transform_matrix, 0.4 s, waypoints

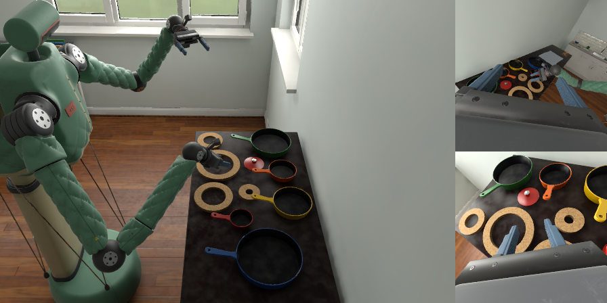R 769 -64 150, 61 47 -64, 60 -80 -1, 53. L 654 303 510, 49 -83 -24, -85 -52 7, 110. Camera 709 -1316 1267, 5 76 -65, 100 -5 2
right matrix: 0.517 0.603 0.607 0.769 0.383 -0.797 0.466 -0.064 0.766 -0.008 -0.643 0.150; gripper: 0.053
left matrix: 0.184 -0.850 0.493 0.654 -0.175 -0.522 -0.835 0.303 0.967 0.067 -0.245 0.510; gripper: 0.110

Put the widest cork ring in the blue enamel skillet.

right matrix: 0.550 0.596 0.585 0.798 0.408 -0.803 0.435 -0.014 0.729 0.000 -0.684 0.069
left matrix: 0.183 -0.851 0.493 0.653 -0.176 -0.522 -0.835 0.303 0.967 0.066 -0.245 0.510
